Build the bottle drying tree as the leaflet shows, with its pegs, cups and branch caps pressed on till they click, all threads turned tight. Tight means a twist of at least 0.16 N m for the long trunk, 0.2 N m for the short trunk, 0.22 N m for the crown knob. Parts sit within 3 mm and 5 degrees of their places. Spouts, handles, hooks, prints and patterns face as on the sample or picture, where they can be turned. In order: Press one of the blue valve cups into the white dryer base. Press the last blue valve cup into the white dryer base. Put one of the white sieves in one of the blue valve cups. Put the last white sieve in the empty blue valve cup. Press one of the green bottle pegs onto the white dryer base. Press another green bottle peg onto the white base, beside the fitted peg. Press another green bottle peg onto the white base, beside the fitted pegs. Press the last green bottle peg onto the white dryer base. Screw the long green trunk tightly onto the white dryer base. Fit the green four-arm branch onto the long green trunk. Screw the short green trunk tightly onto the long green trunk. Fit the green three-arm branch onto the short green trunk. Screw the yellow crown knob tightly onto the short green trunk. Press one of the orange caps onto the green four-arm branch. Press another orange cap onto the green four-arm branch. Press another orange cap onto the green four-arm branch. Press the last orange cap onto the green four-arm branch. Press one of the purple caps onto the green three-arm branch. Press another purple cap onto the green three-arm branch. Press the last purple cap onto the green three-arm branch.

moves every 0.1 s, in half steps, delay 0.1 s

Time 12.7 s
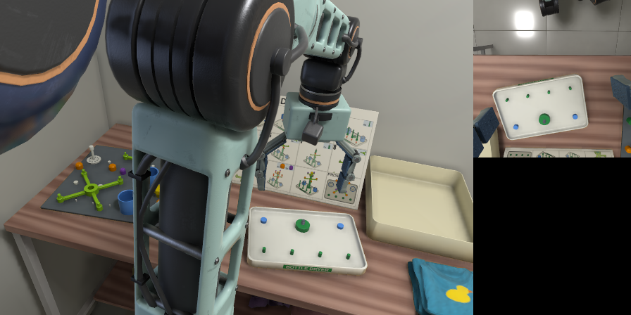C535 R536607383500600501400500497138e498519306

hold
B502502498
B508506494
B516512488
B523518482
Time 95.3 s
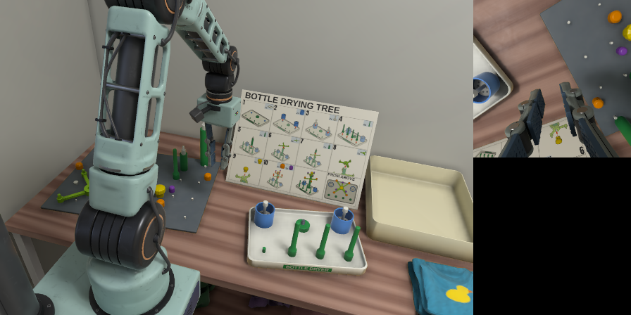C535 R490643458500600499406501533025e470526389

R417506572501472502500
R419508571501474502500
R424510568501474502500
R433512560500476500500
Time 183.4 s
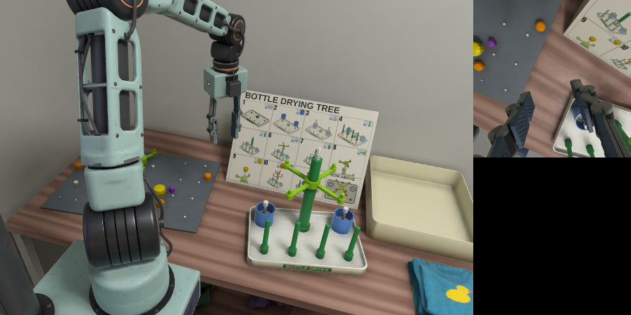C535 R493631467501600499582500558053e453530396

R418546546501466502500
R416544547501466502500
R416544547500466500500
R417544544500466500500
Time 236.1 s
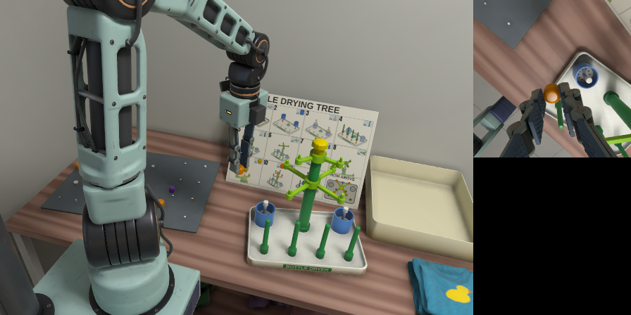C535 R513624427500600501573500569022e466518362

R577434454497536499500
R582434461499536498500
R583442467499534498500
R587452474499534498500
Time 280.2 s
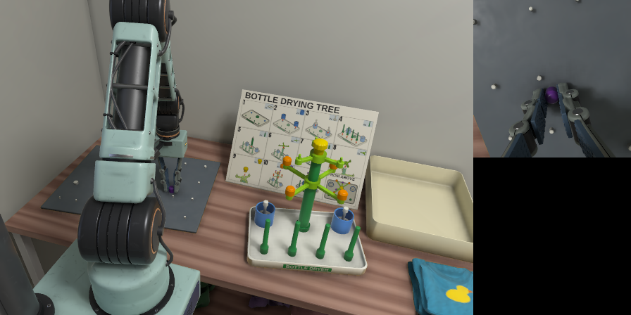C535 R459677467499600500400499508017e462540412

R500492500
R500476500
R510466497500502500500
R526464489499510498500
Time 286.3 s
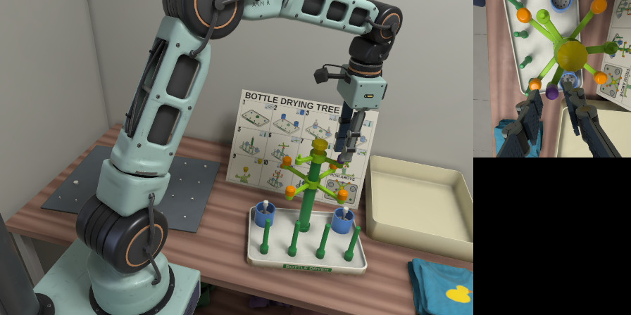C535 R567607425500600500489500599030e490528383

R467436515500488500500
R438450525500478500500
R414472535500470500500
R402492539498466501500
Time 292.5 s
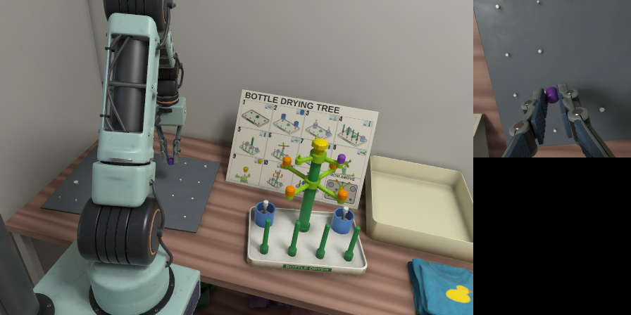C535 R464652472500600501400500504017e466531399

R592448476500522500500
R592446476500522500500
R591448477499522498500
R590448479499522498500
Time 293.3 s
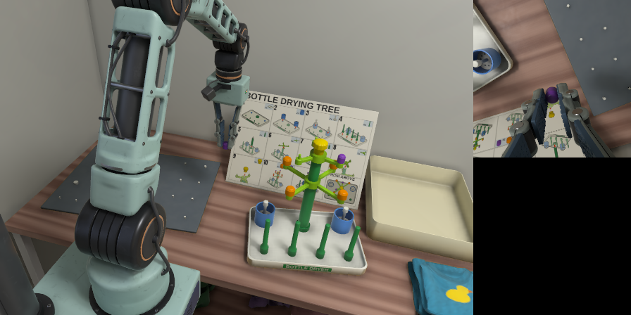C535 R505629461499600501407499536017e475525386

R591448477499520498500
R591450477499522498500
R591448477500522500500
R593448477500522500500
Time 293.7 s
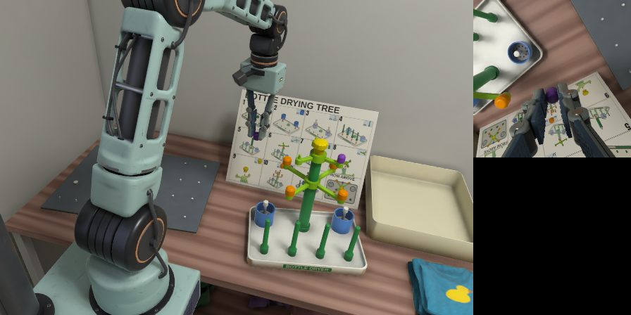C535 R525617456500600500414500551017e479526385

R593450477499520498500
R589452478499520498500
R582462477500520500500
R574478480500518500500
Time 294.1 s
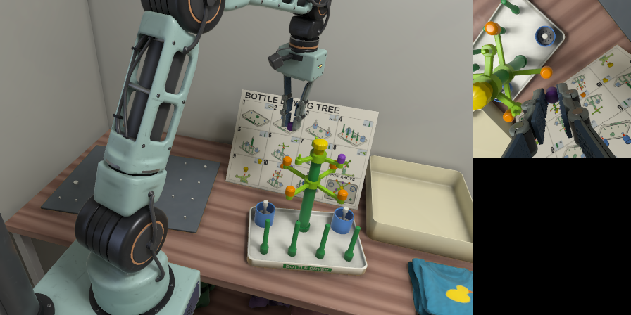C535 R545606450500600500423500564017e487529387

R561492485499514498500
R545500490499510498500
R523502496
R508502498
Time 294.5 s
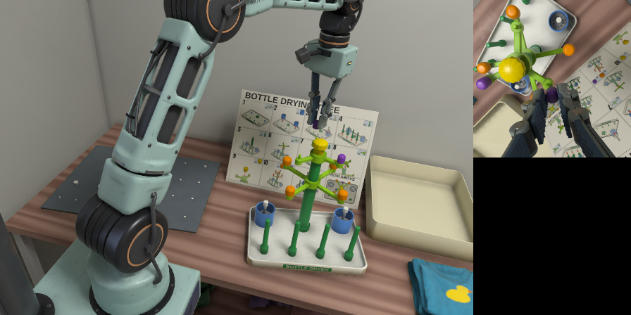C535 R557604447500600500429500571017e492532390

hold
hold
R495516496502500499500
R491532493
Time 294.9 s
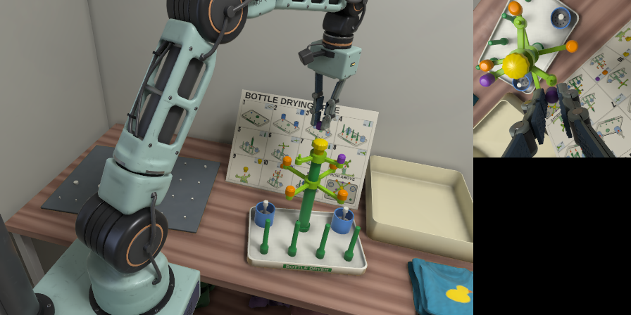C535 R557605447500600500429500571017e491531389

R494530494
R499520498
R500516500
R500516500
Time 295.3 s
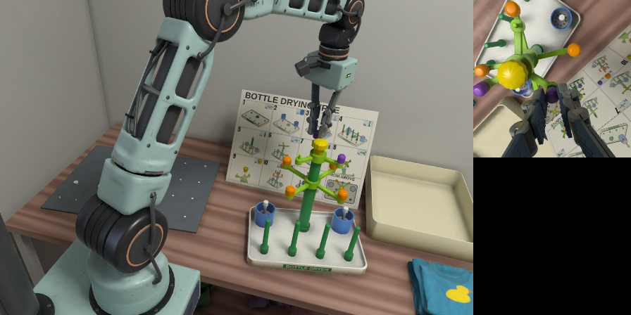C535 R556611446500600501429500571017e491531389

R500518500
R500522500
R499524498
R499532498
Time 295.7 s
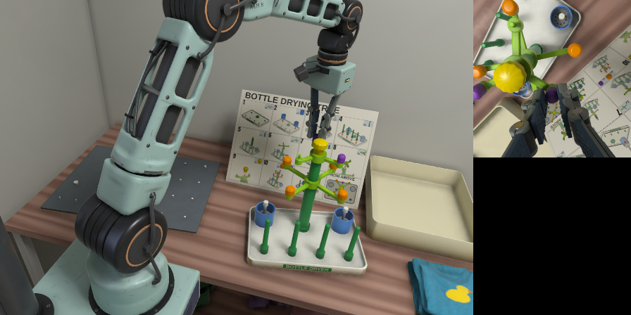C535 R556613446501600502429500571017e491531389

R499534498
hold
hold
R499514498
R498500501
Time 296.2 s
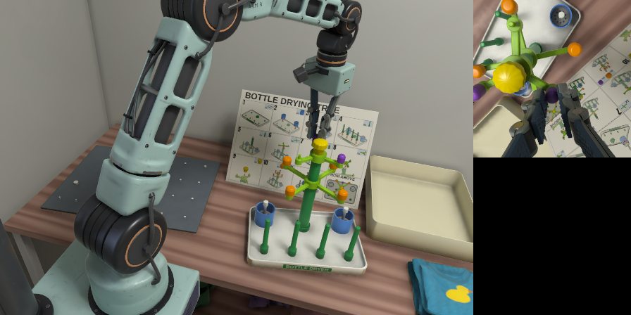C535 R556613446501600502429500571017e491531388

R498496501
hold
hold
R497496499501500502513
hold
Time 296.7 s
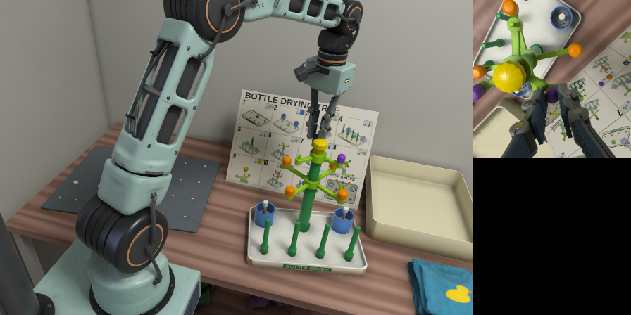C535 R556613446500600501429500571017e491531389

R500496500500500500500
hold
R500488500
R498462501498500501500
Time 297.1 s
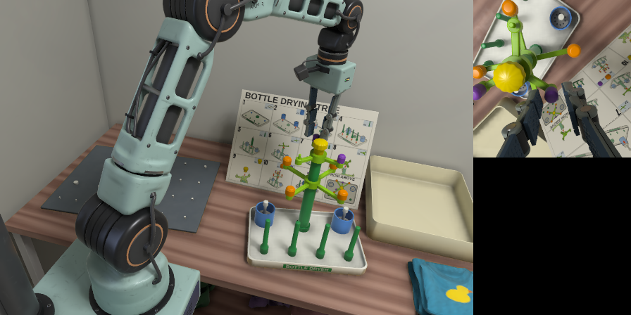C535 R556612446500600501429499571030e491531388

R484442512498496501500
R459438529500490500500
R435454543500484500500
R420484550500480500500
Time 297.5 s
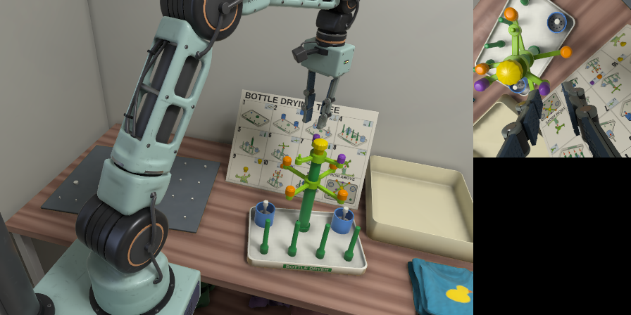C535 R550600450500600501426499567030e487529388

R417516552498480501500
R414536551500478500500
R414550546500478500500
R416552543500480500500
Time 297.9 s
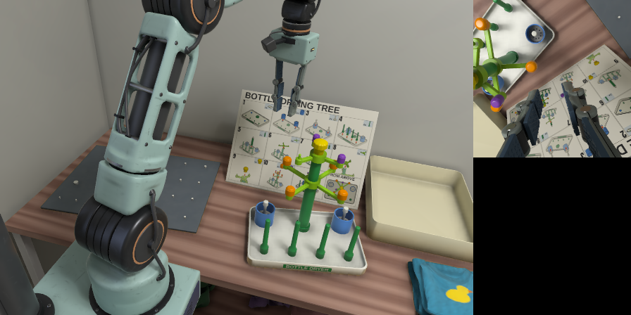C535 R531604462500600500416500554030e481528390

R415552541500480500500
R414550539501480502500
R409552538501478502500
R412552536500480500500
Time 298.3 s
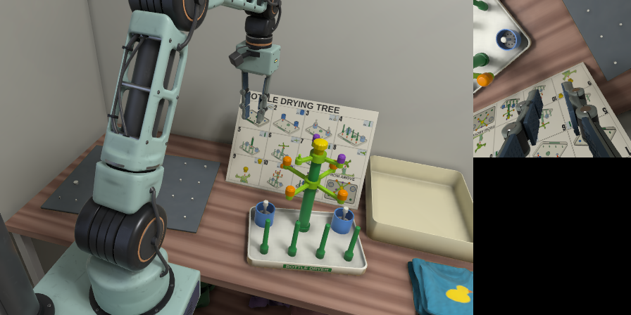C535 R512616470500600500408500540030e476529393

R410552532500480500500
R409550531501478502500
R410550528501478502500
R409552526500480500500
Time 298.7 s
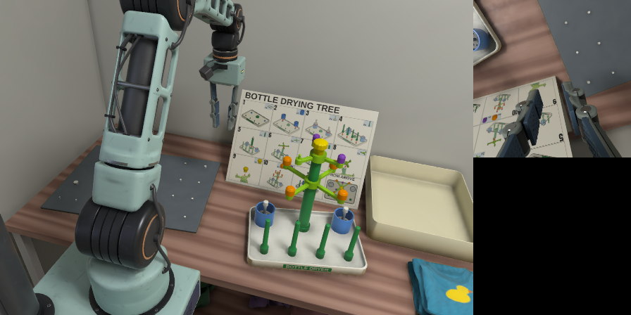C535 R492627478500600500403500525030e472531398

R408552524500480500500
R408550522501478502500
R406550518501478502500
R404552518501478502500
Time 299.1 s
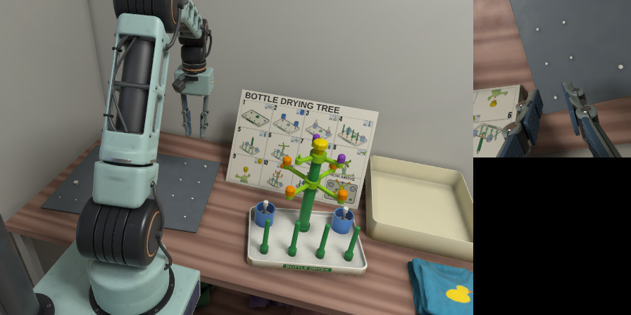C535 R472639483500600500400500509030e466534404

R404552515502480499500
R408550513502480499500
R404550510501478502500
R405552508501478502500
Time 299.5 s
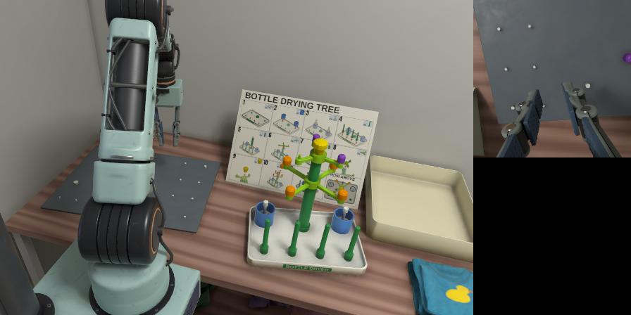C535 R450650486500600500400500493030e459539411

R405552505500480500500
R404550503500480500500
R410548502501482502500
R421546500501484502500
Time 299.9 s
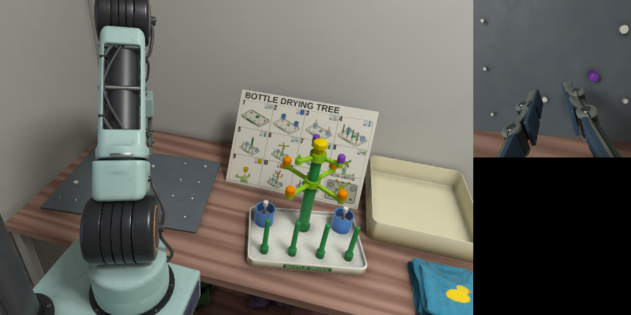C535 R429661487500600499403500477030e450546417

R439540499501486502500
R457534498500490500500
R474522499
R488510500501498502500
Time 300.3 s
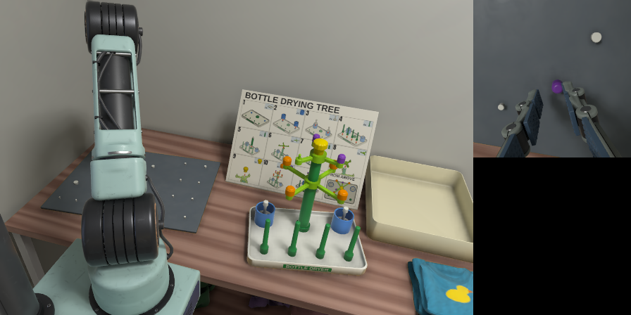C535 R417670487500600499405500468030e445551421

hold
hold
hold
R503512501
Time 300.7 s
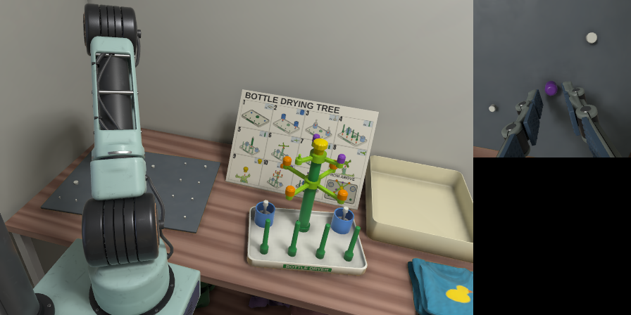C535 R416670487500600500405500468030e445551421

R503526501
R503534501
R501528502
R500516500
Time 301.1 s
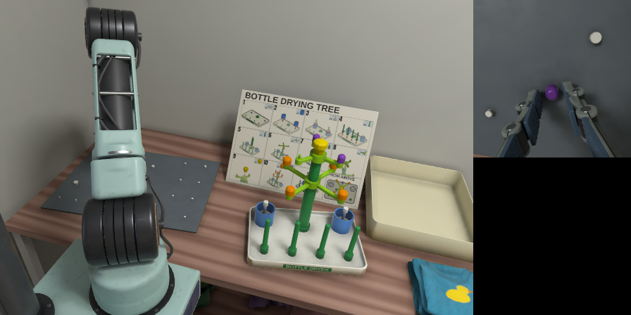C535 R417676487500600500405500468030e445554423

hold
hold
hold
R500500500500500500470
hold
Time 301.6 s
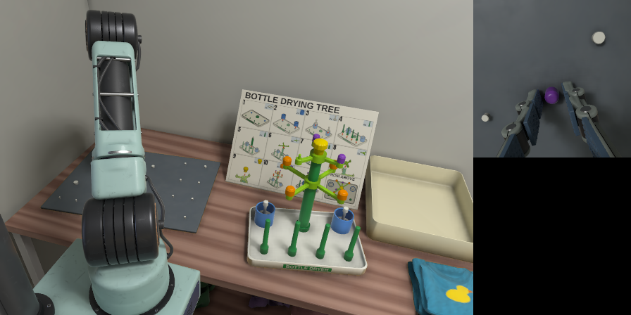C535 R417677487500600500405500468030e445555423

hold
hold
hold
hold
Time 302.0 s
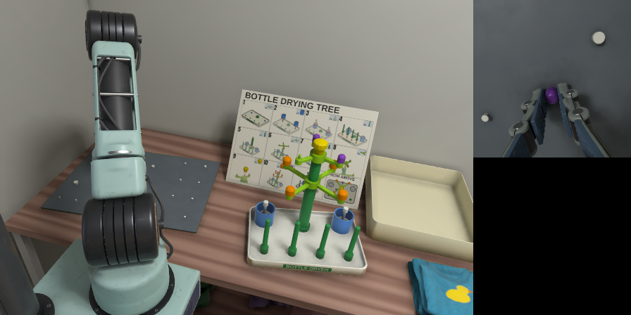C535 R417677487500600500405500468017e445555423

R500490500
R500476500
R511468496500504500500
R531470486500508500500
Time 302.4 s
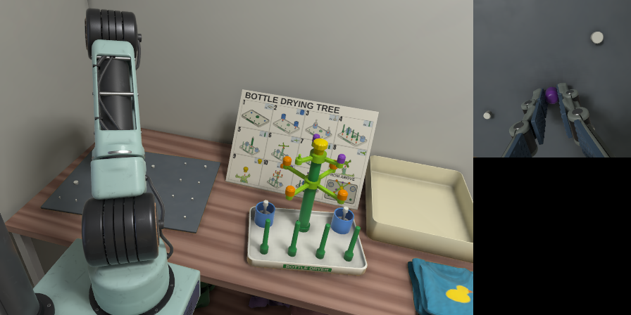C535 R417674487500600500405500468017e445552421

R551468477500512500500
R567460467500518500500
R576454464499520498500
R582452461497522499500
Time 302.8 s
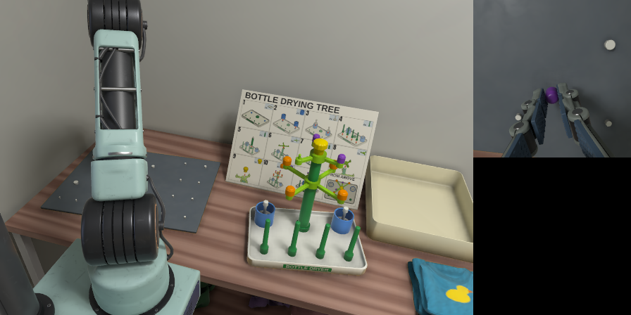C535 R429666481500600501402500479017e452542413

R583452460497522499500
R585452459500522500500
R585452459500522500500
R583452460497522499500
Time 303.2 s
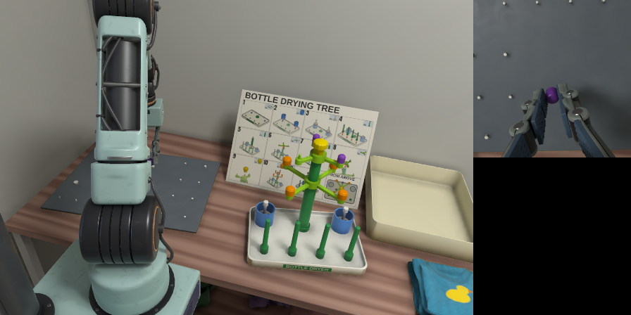C535 R448655472500600501400500496017e460532401

R583452463497522499500
R586452461497522499500
R585452459499522498500
R583452460499522498500
